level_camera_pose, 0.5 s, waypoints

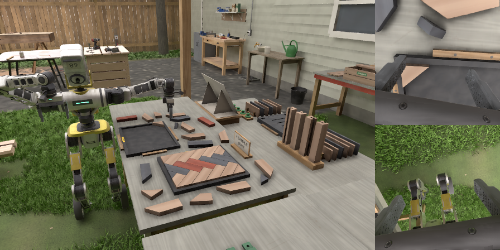R -696 511 1245, 0 100 0, -94 0 -35, 110. L -121 634 1607, 0 100 0, 18 0 -98, 95. Base. Camera 749, 0 41 91, 100 1 0
R326628561500600500406500465110 L470658652500600500518500402095 B500500500

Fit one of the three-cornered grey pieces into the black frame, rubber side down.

L475665656500600500574500433038
